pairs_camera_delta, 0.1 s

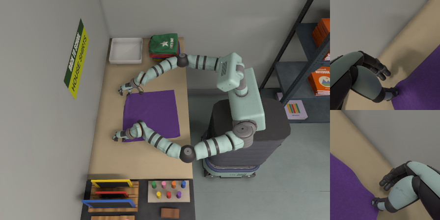R -268 -106 1596, -21 50 84, -98 -10 -18, 26, tips 13 20 104, 18 58 105, 3 59 105. L -267 175 1429, -21 51 83, 98 11 18, 26, tips 13 -20 104, 17 -59 106, 3 -59 105. Base. Camera 2129, -1 -52 -86

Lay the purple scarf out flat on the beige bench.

R: position x=-9 y=-2 z=-3 rotation rx=-0.2 ry=-1.7 rz=+1.0 grip=-1 thumb thumb_x=+0 thumb_y=+0 thumb_z=+0 index index_x=+0 index_y=+0 index_z=+0 | L: position x=-9 y=-3 z=-4 rotation rx=+0.3 ry=-1.8 rz=+1.1 grip=-1 thumb thumb_x=+0 thumb_y=+0 thumb_z=+0 index index_x=+0 index_y=+0 index_z=+0 middle middle_x=+0 middle_y=+0 middle_z=+0 | base forward=+0 left=+0 turn_left=+0.0
